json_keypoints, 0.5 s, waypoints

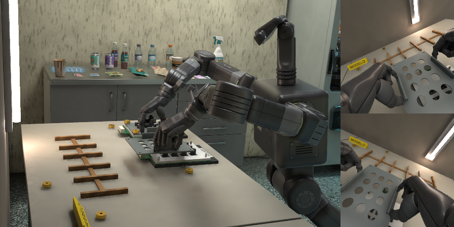R 474 -121 93, -7 29 -95, 97 24 0, 35, tips 14 12 124, 15 81 125, 6 44 74, -10 40 66, -22 40 59. L 435 32 93, 7 -29 -95, -97 -25 0, 35, tips 14 -12 125, 15 -81 126, 6 -43 74, -10 -40 66, -21 -39 59. Base. Camera 598 1423 568, -12 -96 -25, -99 10 6
{"right": {"points": [482.1, -156.3, 207.1, 446.9, -127.6, 92.6, 500.8, -114.6, 92.8], "thumb": [13.9, 12.3, 124.1], "index": [15.0, 81.4, 125.4], "middle": [6.3, 44.0, 74.3], "ring": [-10.0, 40.2, 66.3], "little": [-21.7, 39.6, 59.0]}, "left": {"points": [427.1, 66.2, 207.5, 408.9, 24.7, 93.0, 462.0, 38.4, 92.8], "thumb": [13.7, -12.4, 124.5], "index": [14.9, -81.1, 125.7], "middle": [6.2, -43.3, 74.1], "ring": [-9.7, -40.1, 65.7], "little": [-21.4, -38.8, 59.3]}, "base": [0.0, 0.0, 0.000]}

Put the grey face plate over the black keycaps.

{"right": {"points": [410.6, -224.5, 194.1, 374.5, -195.2, 80.0, 428.6, -182.1, 79.8], "thumb": [24.0, 12.2, 124.1], "index": [16.5, 81.2, 125.8], "middle": [6.3, 44.0, 74.4], "ring": [-10.1, 40.2, 65.7], "little": [-21.8, 39.7, 59.1]}, "left": {"points": [359.7, -9.3, 195.6, 340.6, -51.3, 81.5, 393.9, -38.2, 80.9], "thumb": [24.4, -12.5, 124.5], "index": [17.0, -81.8, 125.7], "middle": [6.7, -43.1, 74.0], "ring": [-9.8, -40.2, 65.1], "little": [-21.2, -38.7, 59.2]}, "base": [-0.1, 0.0, 0.000]}
